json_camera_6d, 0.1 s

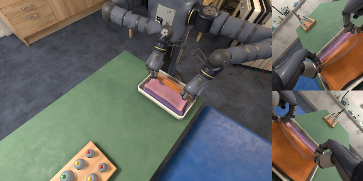R 107 -86 758, 3 52 85, -48 75 -44, 2, tips 17 41 123, 23 59 125, 7 56 125, -10 43 56, -22 42 51. L 256 22 685, 7 50 86, 77 -58 27, 5, tips 16 -40 123, 24 -61 125, 6 -59 124, -10 -43 56, -22 -42 51. Base. Camera 679, 0 -56 -83
{"right": {"position": [0.107, -0.086, 0.758], "rotation": [0.874, 0.402, -0.272, -0.485, 0.755, -0.442], "gripper": 0.002, "thumb": [0.017, 0.041, 0.123], "index": [0.023, 0.059, 0.125], "middle": [0.007, 0.056, 0.125], "ring": [-0.010, 0.043, 0.056], "little": [-0.022, 0.042, 0.051]}, "left": {"position": [0.256, 0.022, 0.685], "rotation": [-0.636, -0.642, 0.428, 0.768, -0.580, 0.271], "gripper": 0.005, "thumb": [0.016, -0.040, 0.123], "index": [0.024, -0.061, 0.125], "middle": [0.006, -0.059, 0.124], "ring": [-0.010, -0.043, 0.056], "little": [-0.022, -0.042, 0.051]}, "base": [0.000, 0.000, 0.000]}

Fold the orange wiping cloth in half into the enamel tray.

{"right": {"position": [0.100, -0.074, 0.761], "rotation": [0.867, 0.414, -0.277, -0.498, 0.751, -0.433], "gripper": 0.000, "thumb": [0.016, 0.050, 0.120], "index": [0.022, 0.054, 0.124], "middle": [0.006, 0.051, 0.123], "ring": [-0.010, 0.043, 0.056], "little": [-0.022, 0.042, 0.051]}, "left": {"position": [0.249, 0.034, 0.688], "rotation": [-0.639, -0.639, 0.429, 0.766, -0.581, 0.277], "gripper": 0.000, "thumb": [0.016, -0.048, 0.119], "index": [0.023, -0.057, 0.123], "middle": [0.006, -0.055, 0.122], "ring": [-0.010, -0.043, 0.056], "little": [-0.021, -0.041, 0.052]}, "base": [0.000, 0.000, 0.000]}
